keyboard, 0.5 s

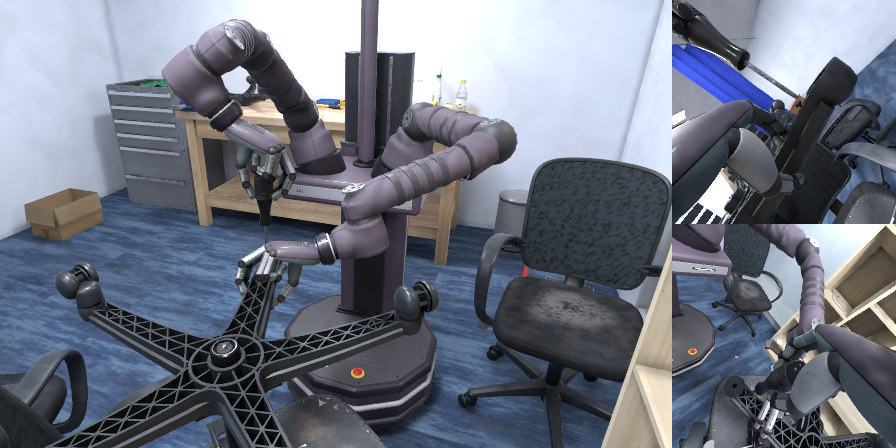R -143 298 818, 0 100 0, 100 0 7, 28, tips 16 19 140, 24 61 141, 7 63 141, -9 37 57, -23 36 52. L -157 486 741, -58 77 -28, 81 57 -10, 44, tips 15 -9 140, 24 -66 142, 6 -70 141, -9 -36 58, -23 -36 52. Camera 1370, 0 41 91, 100 0 0

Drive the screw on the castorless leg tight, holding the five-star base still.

R> d1 s2 x15 L> x15
